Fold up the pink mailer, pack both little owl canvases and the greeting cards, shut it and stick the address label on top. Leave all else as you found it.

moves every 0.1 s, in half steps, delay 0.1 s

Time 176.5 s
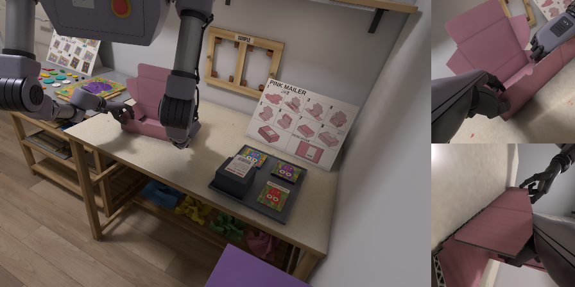C534 R469660509514552585402497518000t511539623i521550626m505551625r488543556l472540551e482585405 L412657499522596517452525416036t521454623i524410625m505396625r489461567l473463559e380582401

hold
Lm500503501
hold
Lt498512504m500499500
Lt496523504
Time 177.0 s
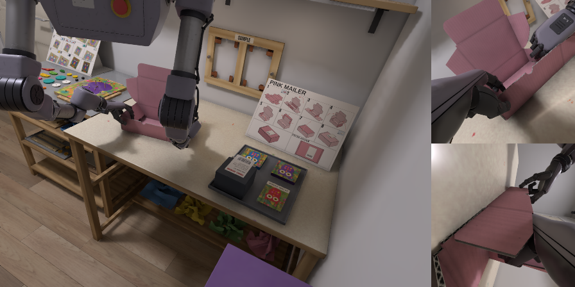C534 R469660509514552585402497518000t511539623i521550626m505551625r488543556l472540551e482585405 L412657499521596517452525416043t519460625i524410625m505395625r489461567l473463559e380582401

Lt496525503m500498499
Lt496528501r500500501
Lt496529498m500500499r500500501
Lt497527496m500502500r500500499
Lt498517496m500503501r500500499
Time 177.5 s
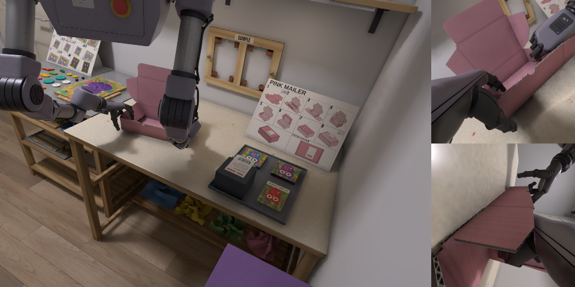C534 R469660509514551585402497518000t511539623i521550626m505551625r488543556l472540551e482585405 L412657499521596517452525416083t514500625i524410625m505393624r489461568l473463559e380582401

Lm500505503
Lm500506503
Lm500507503
Lm500507501
Lm500506499
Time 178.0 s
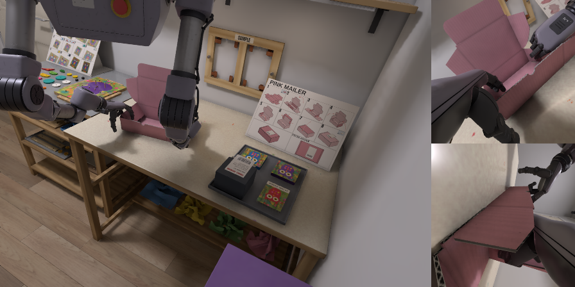C534 R469660509514551585402497518000t511539623i521550626m505551625r488543556l472540551e482585405 L412657499521596517452525416090t513508623i524410625m505396627r489461567l473463559e380582401

Lm500501498
L499506496498502500500m500499497
L496504500496510501500m500497497
L493502505495522505500m500497498
L489500511495530507500m500497501
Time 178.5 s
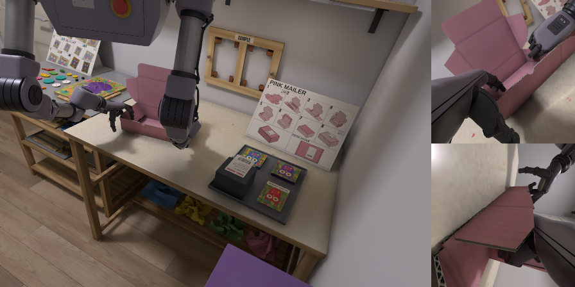C534 R469660509514551585402497518000t511539623i521550626m505551625r488543556l472540551e482585405 L412657499520597513443523421091t513508623i524410625m505394623r489461567l473463559e377584403

L486498514495532507500m500501503
L486498514497532510500m500506504
L486498514499534510500m500506504
L488498515499534510500m500508503
L488498515499534510500
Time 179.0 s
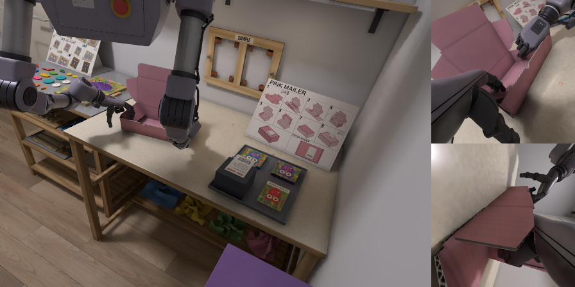C534 R469660509514551585402497518000t511539623i521550626m505551625r488543556l472540551e482585405 L409656502515599507423517439090t513508623i524410625m505396627r489461567l473463559e368588412

L488500515501532510500m500504499
L488500515503532510500m500498497
L488500515503532508500m500494496
L488500515503532506500m500494496
Rt509534482i498477489 L490498515505534505500i500501500m500495497
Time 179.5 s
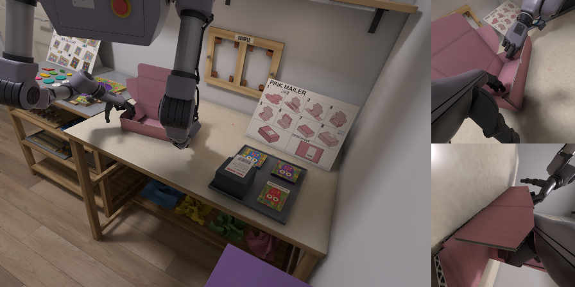C534 R469660509514551585402497518000t511539623i521550626m505551625r488543556l472540551e482585405 L406655506510599506408511464092t513508623i525409625m505393623r489461567l473463559e364592422

L494496517506538503500i500504500m500500501
L496498516506538503500i499506499m500503502
L498498516506538501500i499508500m500504503
L498500516504538500500i499509500
L498500516504538500500i499509501
